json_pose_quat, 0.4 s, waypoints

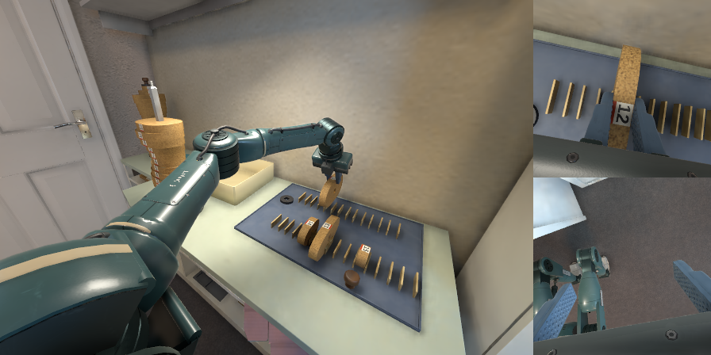R 301 -358 222, 0 0 -100, 0 -100 0, 110. L 699 293 131, 51 3 -86, 8 -100 1, 21. Base. Head 42 26. Camera 98 61 429, 67 60 -44, 67 -74 0
{"right": {"position": [0.301, -0.358, 0.222], "rotation": [0.001, 1.000, 0.000, -0.001], "gripper": 0.110}, "left": {"position": [0.699, 0.293, 0.131], "rotation": [0.006, -0.964, -0.039, -0.264], "gripper": 0.021}, "base": [0.000, 0.000, 0.000], "head": [0.734, 0.453]}

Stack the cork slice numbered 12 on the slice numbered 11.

{"right": {"position": [0.300, -0.358, 0.222]}, "left": {"position": [0.624, 0.371, 0.253], "rotation": [-0.076, -0.893, -0.200, -0.397], "gripper": 0.016}, "head": [0.732, 0.454]}
